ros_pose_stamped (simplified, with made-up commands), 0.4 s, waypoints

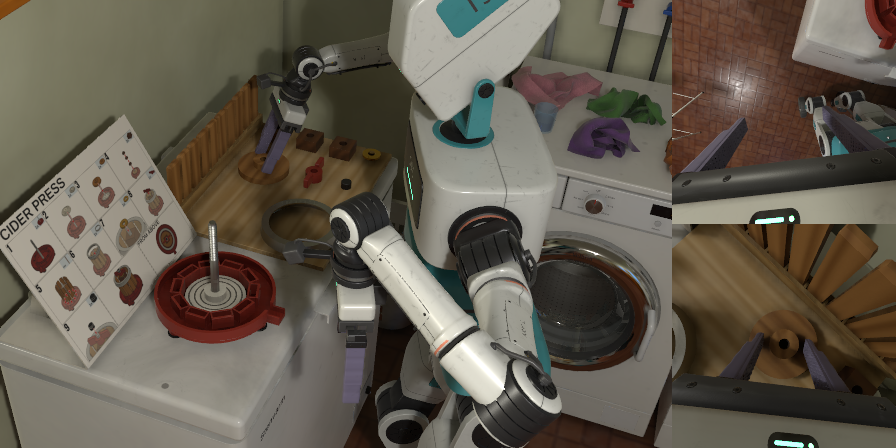R 405 -497 44, 37 7 -93, 20 -98 0, 68. L 270 340 259, 0 0 -100, 0 -100 0, 128. Base. Camera 377 1271 1243, -6 -78 -62, -100 5 5
right_pose: {position: {x: 0.4054, y: -0.4971, z: 0.0439}, orientation: {x: -0.977, y: -0.101, z: -0.189, w: 0.018}}
right_gripper: {position: 0.0680}
left_pose: {position: {x: 0.2699, y: 0.3397, z: 0.2589}, orientation: {x: 1.000, y: 0.001, z: 0.000, w: 0.000}}
left_gripper: {position: 0.1280}
base: {forward: 0.0000, left: 0.0000, turn_left: 0.000}

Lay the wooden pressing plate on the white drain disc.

right_pose: {position: {x: 0.4054, y: -0.4972, z: 0.0459}, orientation: {x: -0.977, y: -0.101, z: -0.189, w: 0.018}}
right_gripper: {position: 0.0371}
